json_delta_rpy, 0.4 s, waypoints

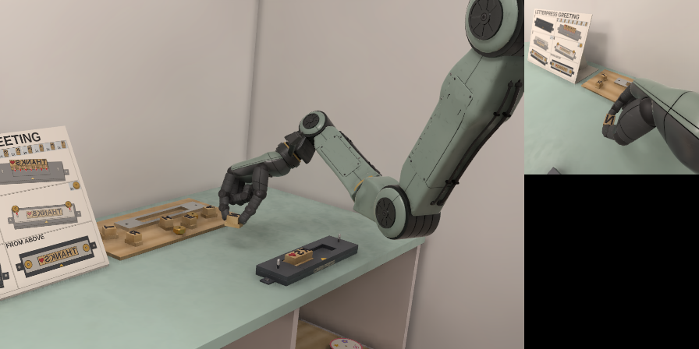R 635 -41 88, -13 48 -87, 96 26 0, 9, tips 20 38 148, 21 78 150, 9 54 75, -13 51 67. Base. Camera -342 1104 585, 60 -76 -26, -76 -64 8

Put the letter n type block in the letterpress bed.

{"arm": {"position": {"x": 1.9, "y": -0.3, "z": -1.7}, "rotation": {"roll": 0.0, "pitch": 0.1, "yaw": -0.1}, "grip": 0.00, "thumb": {"thumb_x": 1.9, "thumb_y": 17.6, "thumb_z": -5.2}, "index": {"index_x": 2.6, "index_y": -17.8, "index_z": -5.1}, "middle": {"middle_x": 0.0, "middle_y": -0.8, "middle_z": 0.6}, "ring": {"ring_x": 0.1, "ring_y": -0.8, "ring_z": 0.5}}, "base": {"forward": -13.1, "left": 0.0, "turn_left": 0.0}}
